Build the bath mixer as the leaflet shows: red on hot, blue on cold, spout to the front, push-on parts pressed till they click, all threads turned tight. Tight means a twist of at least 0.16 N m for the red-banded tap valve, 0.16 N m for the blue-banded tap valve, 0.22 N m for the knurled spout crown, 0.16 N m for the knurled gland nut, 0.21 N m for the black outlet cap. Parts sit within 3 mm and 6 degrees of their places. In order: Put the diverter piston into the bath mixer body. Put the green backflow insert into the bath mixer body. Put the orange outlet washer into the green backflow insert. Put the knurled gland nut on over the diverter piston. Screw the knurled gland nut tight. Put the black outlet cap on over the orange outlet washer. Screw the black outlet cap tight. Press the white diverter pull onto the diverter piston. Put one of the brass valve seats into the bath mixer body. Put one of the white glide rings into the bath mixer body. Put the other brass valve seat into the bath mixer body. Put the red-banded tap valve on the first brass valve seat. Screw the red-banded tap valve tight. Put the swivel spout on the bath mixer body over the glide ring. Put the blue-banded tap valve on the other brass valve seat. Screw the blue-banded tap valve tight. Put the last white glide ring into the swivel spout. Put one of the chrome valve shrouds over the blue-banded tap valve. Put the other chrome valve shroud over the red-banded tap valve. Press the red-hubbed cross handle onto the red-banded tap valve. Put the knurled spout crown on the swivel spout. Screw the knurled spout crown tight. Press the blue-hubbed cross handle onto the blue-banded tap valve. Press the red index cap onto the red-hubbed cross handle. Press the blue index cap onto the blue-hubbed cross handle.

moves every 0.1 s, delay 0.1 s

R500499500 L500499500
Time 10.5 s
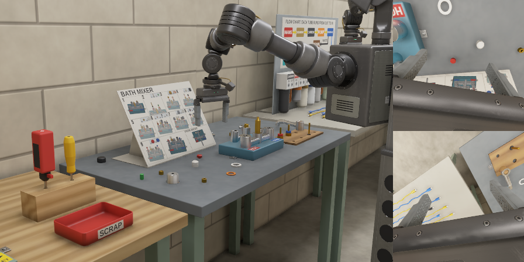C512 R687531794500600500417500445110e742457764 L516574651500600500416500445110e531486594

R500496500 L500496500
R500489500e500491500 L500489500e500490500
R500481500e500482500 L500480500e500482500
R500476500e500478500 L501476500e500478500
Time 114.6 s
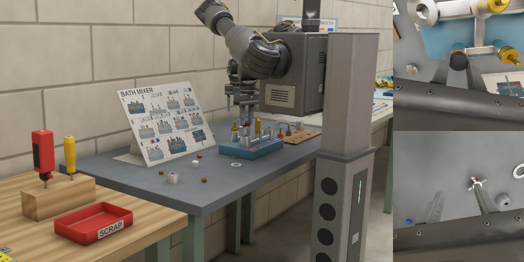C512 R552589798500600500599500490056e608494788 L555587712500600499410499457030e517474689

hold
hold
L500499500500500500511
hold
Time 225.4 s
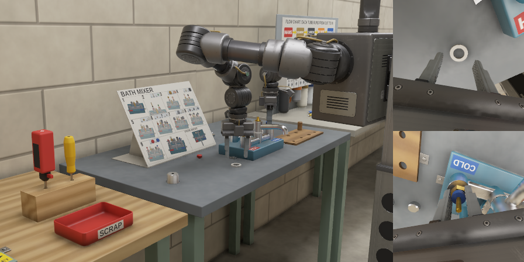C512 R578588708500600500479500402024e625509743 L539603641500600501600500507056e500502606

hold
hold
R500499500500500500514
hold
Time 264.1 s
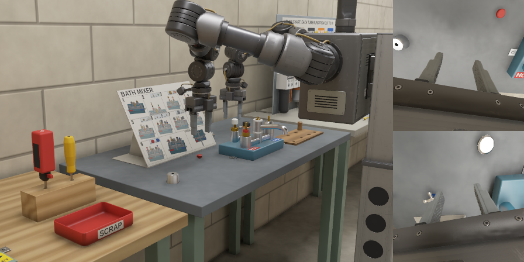C512 R543588747500600500588500452056e599495759 L506580634500600501572499570057e494485579

hold
hold
hold
R500499502 L499500499
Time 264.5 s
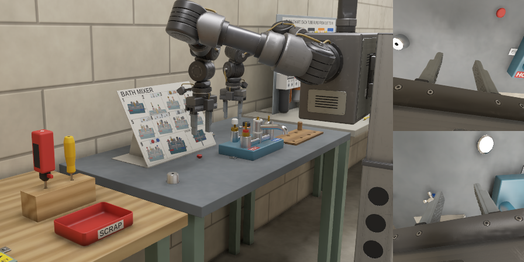C512 R544588747500600500588500452056e599495759 L507579634500600501572500569057e494485579

R504499509 L496505493
R508498518 L492510486
R512499530 L486514477
R516499539 L480515468
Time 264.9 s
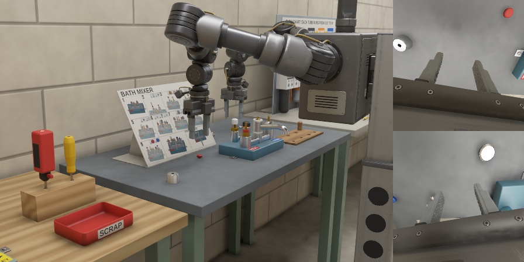C512 R547588755500600500588500452056e603495762 L503584629500600501572499569057e493488574

R518500543 L476513463
R518501544 L476510461
R519502545e516501510 L476508459e506506461
R518505544500501500500e514502508 L475508460
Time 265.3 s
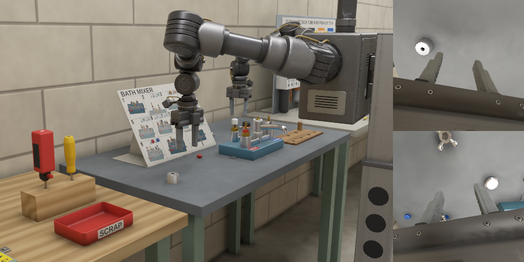C512 R554589771500600500588500452056e610496766 L493589614500600501572499570057e493493561

R517509542 L476509462500501500500
R515514538 L479512466
R510517524e504518505 L486515478
R504516510e501517503 L493516491
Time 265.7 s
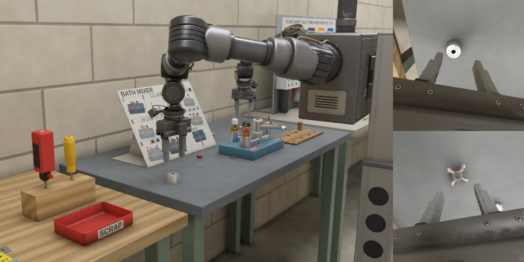C512 R561594788500600500587500451056e615499769 L484594599501600501572499569057e496496546

R502511503 L498510498e499509498
R500503501 Le499506500
hold
hold
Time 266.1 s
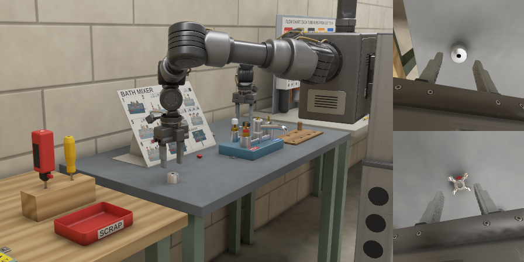C512 R562598790500600500587500451056e615503770 L482597598500600501573499569057e495500545

hold
hold
L501509501
L502520501
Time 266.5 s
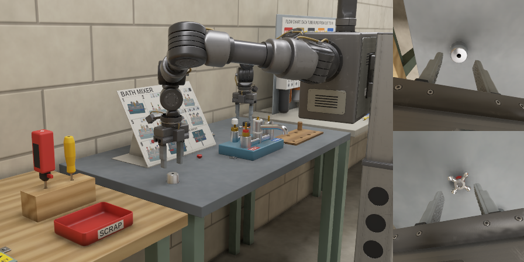C512 R562598790500600500587500451056e615503770 L482598598500600501572499569057e495500545

L502525500e497521502
L501524500e498521500
L500516500
L500506500
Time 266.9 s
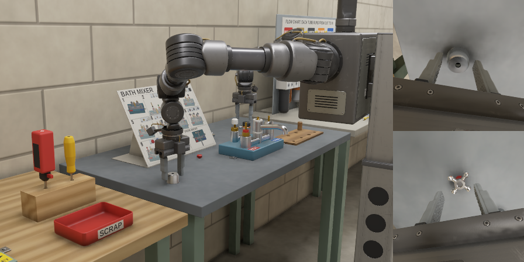C512 R561598790500600500587500451056e615504770 L483609598500600501572499569057e494508546

L500501500
hold
hold
L500498500500500500474
hold
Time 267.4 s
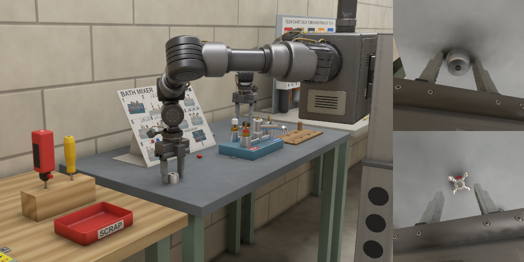C512 R562598790500600500587500451056e615504770 L483610598500600501572499569057e494509546

L500499500
hold
hold
hold
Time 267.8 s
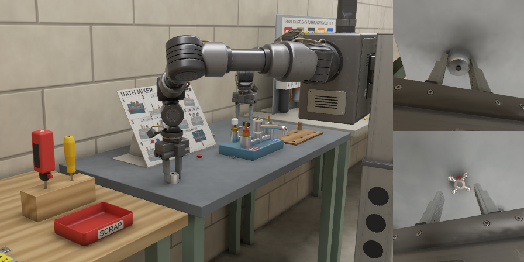C512 R562598790500600500587500451056e615504770 L483610598500600501572499569039e494509546

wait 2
L502489502500500500490
L505479505
L513471514
L521468524
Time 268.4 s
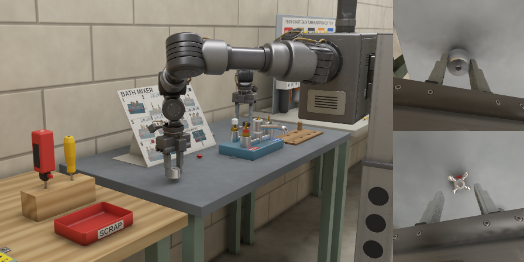C512 R561598790500600500587500451056e615504770 L485604600500600501572499569038e494507546

L527469531
L529473533
L530476535e495481534
L530478535500500500500
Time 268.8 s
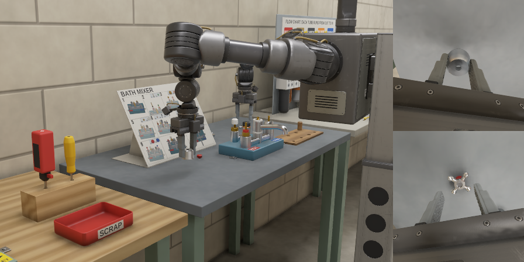C512 R562598790500600500587500451056e615504770 L498591615500600501572499569038e492497559

L531479535
L532480536
L532481537
L532482537e507477547
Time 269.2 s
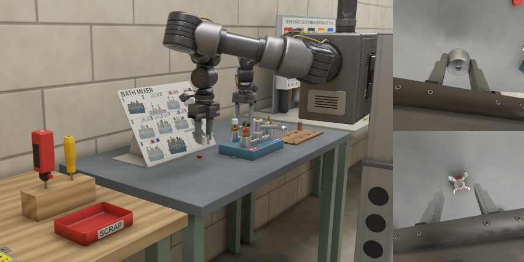C512 R562598790500600500587500451056e615504770 L510583628499600501572500569038e492492572

L532483537e512471549
L532483537e513477547
L532484537e514484545
L532485537
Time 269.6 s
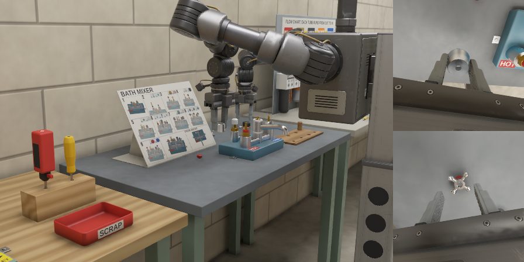C512 R562598790500600500587500451056e615503770 L525576644499600501572500569038e497482593

L532486537
L532487537
L533488537
L533490537
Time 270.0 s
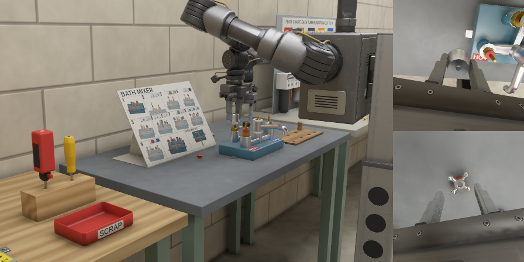C512 R562598790500600500587500451056e615504770 L539571660500600501572500569038e505478612

L527495532e522496534
L521500524
L511506513
L503510504
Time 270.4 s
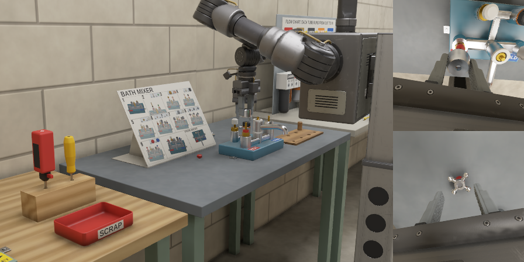C512 R562598790500600500587500451056e615503770 L550570673500600501573500569038e514476627

L499507499
hold
hold
L501499500
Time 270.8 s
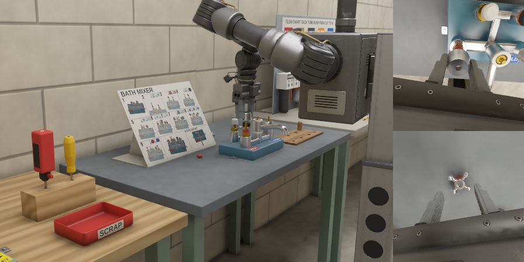C512 R561598790500600500587500451056e615503770 L550573673500600501572499569038e514479629

hold
hold
hold
L500500500
L500502500
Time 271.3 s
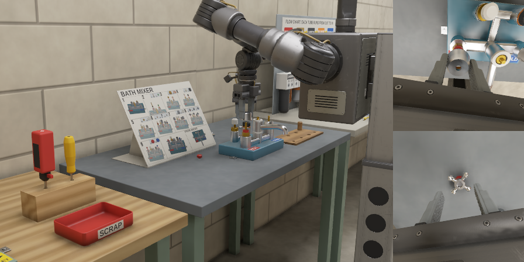C512 R562598790500600500587500451056e615504770 L550573673500600501572499569038e514479629

L500504500
L500504500
L500504500
L500504500
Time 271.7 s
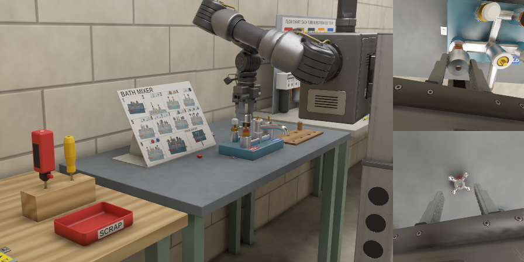C512 R562598790500600500587500451056e615504770 L550575673500600501572500569038e514480629

L500504500
L500504500
L500505500
L500505499
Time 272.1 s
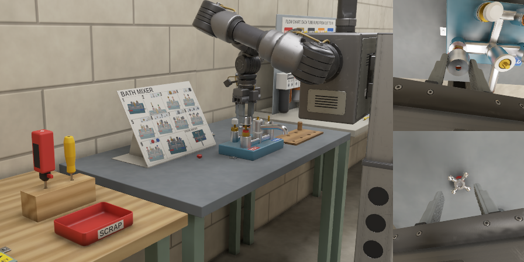C512 R562598790500600500587500451056e615503770 L550578673500600501573500569038e514482630

L500504499
L500504500
L500504500
L500504500
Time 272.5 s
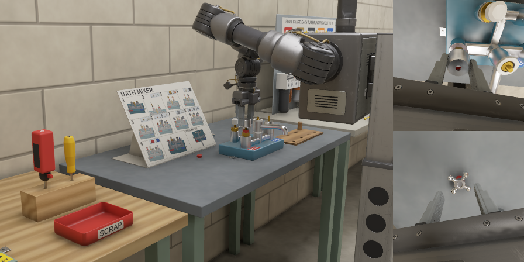C512 R562598790500600500587500451056e615503770 L550580673500600501573500569038e513484631

L500504500
L500504500
L500503500
L500502500
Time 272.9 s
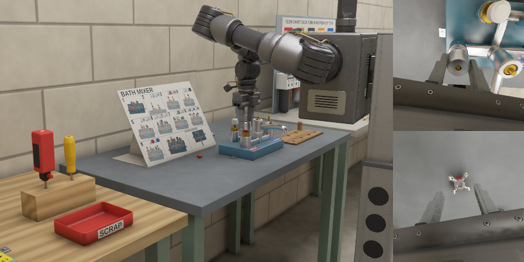C512 R562598790500600500587500451056e615504770 L550582673500600501573500569038e513486631

L500502500
L500502499
L500501499
hold
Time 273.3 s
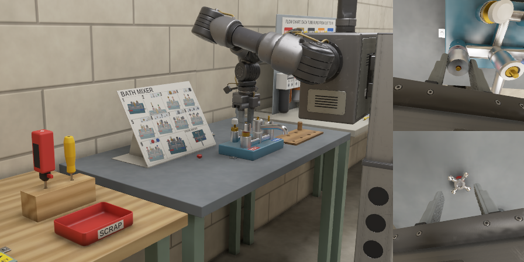C512 R562598790500600500587500451056e615504770 L550583673500600501573499569038e513487632

L500499500
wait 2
L500506500
L500512500
L500511500
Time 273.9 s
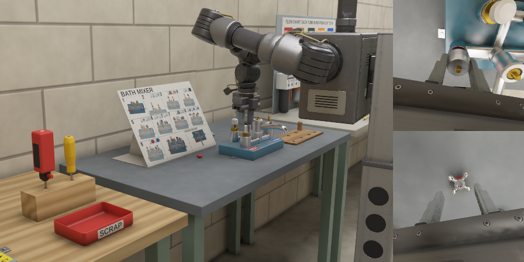C512 R562598790500600500587500451056e615503770 L550586673500600501572500569038e513488632

L501505500
L501501500
L500499499500500500514
L500499499
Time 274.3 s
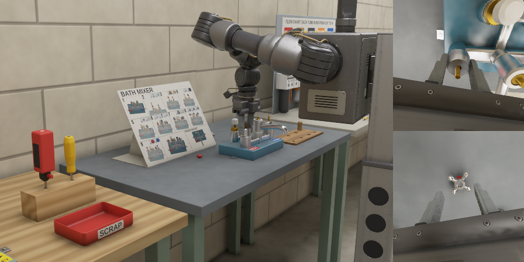C512 R562598790500600500587500451056e615503770 L550588673500600501572500569038e513491633

hold
hold
L500499500
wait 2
R501509499
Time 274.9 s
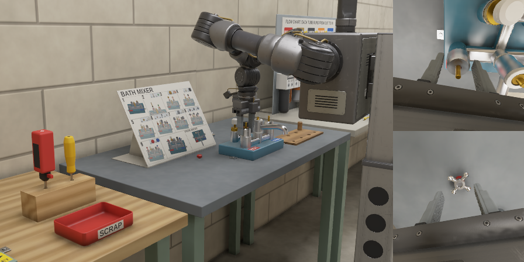C512 R562598790500600500587500451056e615504770 L550588673500600501572499569052e513491633

R502520499
R502523500
R501519500
R500513500
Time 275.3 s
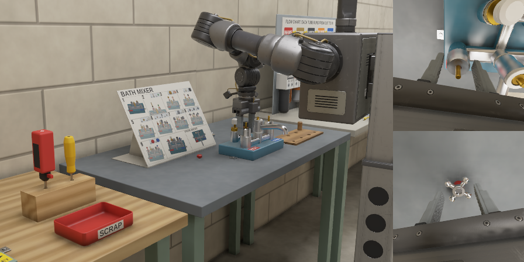C512 R562607790500600500587500451056e614509770 L550588673500600501572500569052e513491633

R500506499
hold
R500499500
hold
R500499500500500500467
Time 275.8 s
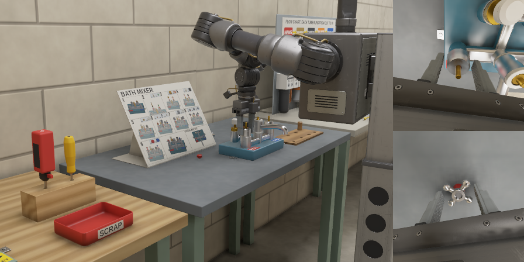C512 R562609789500600500587500451056e614511770 L550588673500600501572499569052e513491633

hold
hold
hold
hold
hold
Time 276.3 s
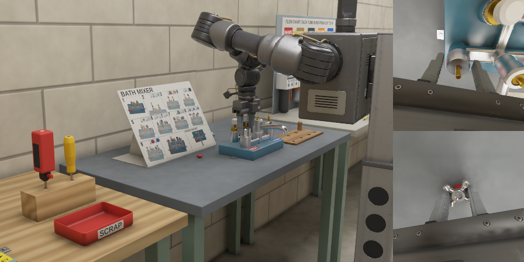C512 R562609789500600500587500451032e614511770 L550588673500600501572499569052e513491633

hold
hold
R500489497500499500490 L500486500
R500478492500498500500 L499473499500500500487
R499471478500495500500 L496466493e500472486
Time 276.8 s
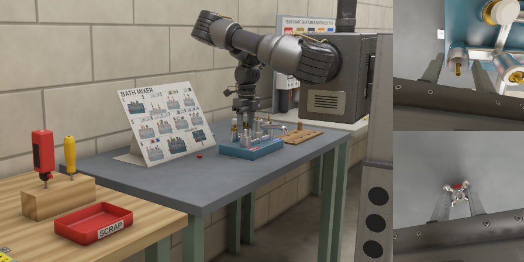C512 R562606789500600500588500452031e614510770 L550584673500600501572499569052e513489632

R497469464500493500500 L490468486
R496470456500493500500 L477478475
R496475453500493499500 L466492465
R495478451500492499500 L462501461
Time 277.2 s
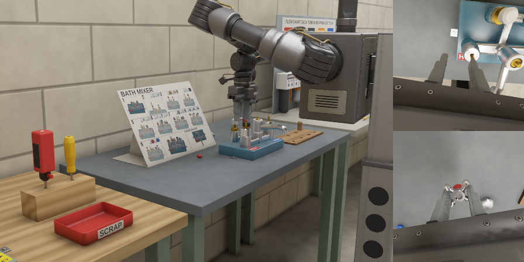C512 R561594773499600501592501461031e617501771 L543574665500600501572499569039e510479623

R494479450500492500500e491482492 L461503460
R496481450499493500500 L463504460
R497482449499492500500 L464505460e485503451
R496482449499492500500 L463506461
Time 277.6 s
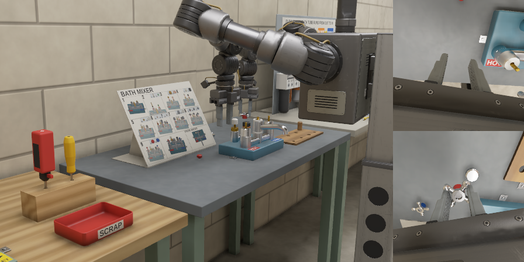C512 R558585749499600501596501473031e612493767 L524576646500600501572499569039e498481596

R495483449499493499500e479483483 L463507462
R495484449500493499500e476478478 L463509461
R496485449500492500500e477480477 L463511461
R496486449500492500500 L465513462
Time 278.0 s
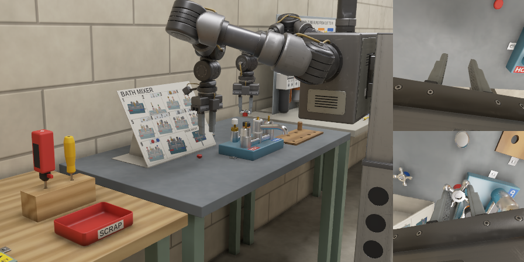C512 R556579730500600501598500483031e605487761 L509580632500600501573499569039e494484580

R496486449499492500500 L467515465500499501500
R496487448499492500500 L475517474
R496487448499493500500 L484516483
R496488449500493500500e475489467 L492509492
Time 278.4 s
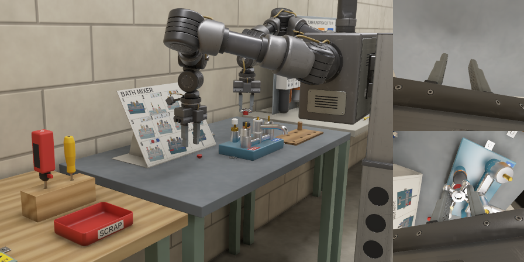C512 R554573707500600500600501495031e594482750 L497587619500600501572499569039e493491564

R496489449500492500500e475489464
R496490448500492500500e476491462
R496491449499493500500e478494462
R496495455499494500500e481497466
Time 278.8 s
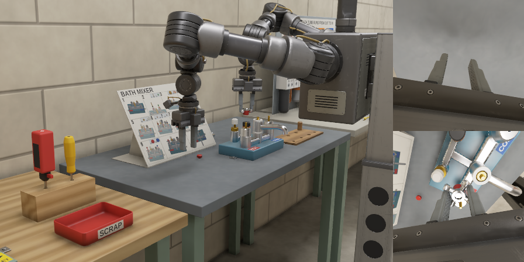C512 R552569685500600501600500506031e583477735 L495589617500600501572500569039e493493562

R497500465500495500500
R499507481500497500500
R500511494
R500507500
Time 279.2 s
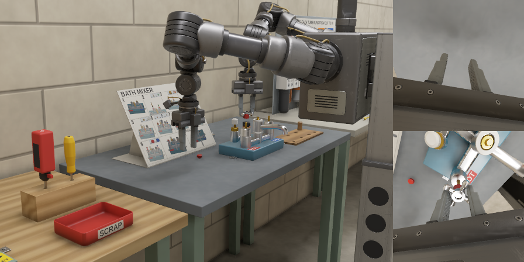C512 R550571672500600501599500512031e576477723 L495589617500600501572500569039e493493562

R500501501
hold
hold
hold
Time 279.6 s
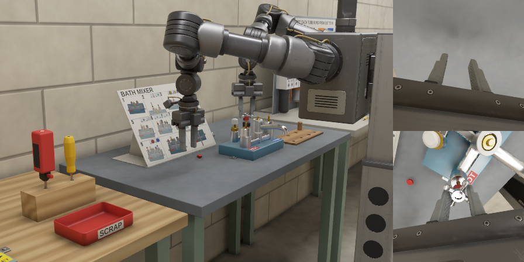C512 R550572673500600500599500512031e575479723 L495589618500600501572500569039e493493562

R500500500
R500502500
R501503500
R501503500
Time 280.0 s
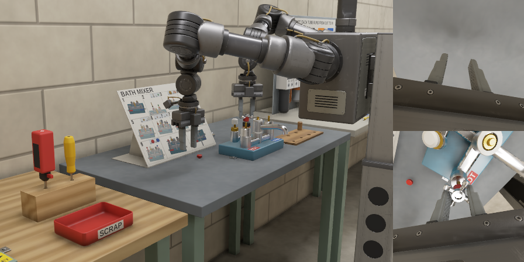C512 R550573672500600501599500512031e575480723 L495589618500600501572500569039e493493562

R500503500
R500503500
R500503500
R500503500
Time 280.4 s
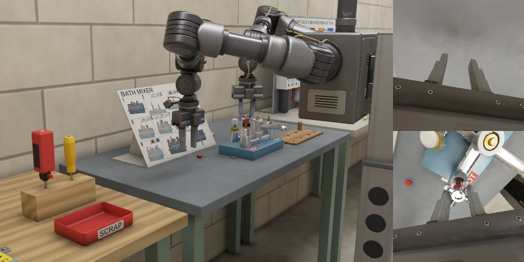C512 R550575672500600501599500512031e574481723 L495589618500600501572500569039e493493562

R500503500
R500503500
R501504500
R501504500
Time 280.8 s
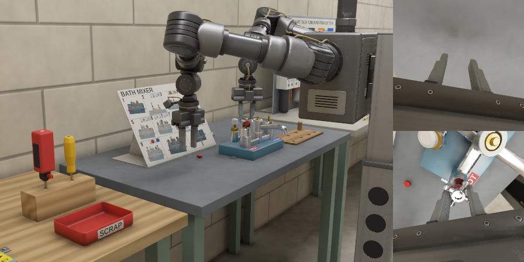C512 R550577672500600501599500512031e574482723 L495589618500600501572500569039e493493562

R500504500
R500504500
R500503500
R500499500
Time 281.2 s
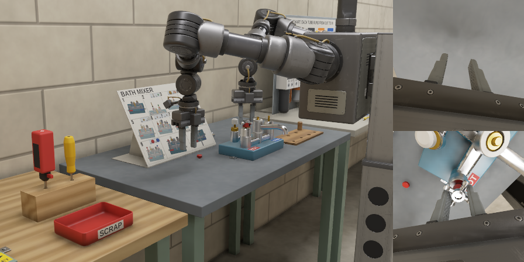C512 R550579672500600500599500512031e573484723 L496589617499600501572500569039e493493562

hold
R500499500
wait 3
R500501500
R500503500
R500505500
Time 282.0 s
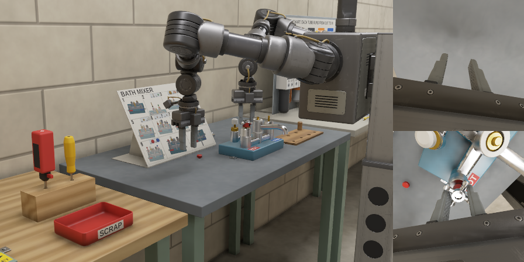C512 R550579672500600500599500512031e573484723 L495589617499600501572500569039e493493562

R500507500
R500509500
R500511500
R500512500
